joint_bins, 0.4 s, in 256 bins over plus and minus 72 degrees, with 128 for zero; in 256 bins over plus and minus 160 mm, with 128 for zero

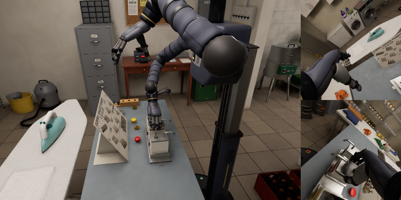R joints 42 40 -87 111 62 -43 -26, 317 -27 147, -2 2 -100, -4 100 2, 52, tips 15 13 124, 21 81 125, 4 80 126, -13 80 122, -27 76 109. L joints 111 60 -73 126 85 -97 64, 442 218 611, 0 0 -100, -100 0 0, 96, tips 15 12 123, 21 -106 124, 4 -106 125, -13 -107 122, -28 -104 102. Torso joints 934. Base. Camera 450 927 807, -9 -88 -46, -99 11 -2

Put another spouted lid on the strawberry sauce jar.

129 129 126 125 137 132 121 99 128 128 128 128 128 128 128 128 128 128 128 128 128 128 128 128 128 128 128 128 128 128 255 128 128 128 128 128 128 128 128 128 128 128 128 128 128 128 127 128 128 128
